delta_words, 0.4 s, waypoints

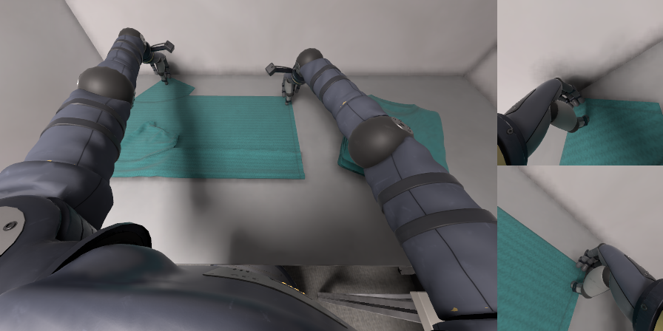R 148 474 619, 0 100 1, -3 -1 100, 30, tips 15 25 124, 21 70 125, 4 70 125, -12 70 122, -28 72 109. L -349 472 745, 0 100 3, 6 3 -100, 27, tips 15 -26 124, 21 -68 126, 4 -68 125, -12 -68 122, -28 -70 109. Base. Head 17 57. Camera 490, 0 84 54, 100 0 0

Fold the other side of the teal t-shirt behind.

R right 1 down 6 tipaway 0 open 2t501498501i500500500m500500500r500500500l500500500 L down 3 open 1t501501500i500501500m500501500r500500500l500500500 B500500500 E499500
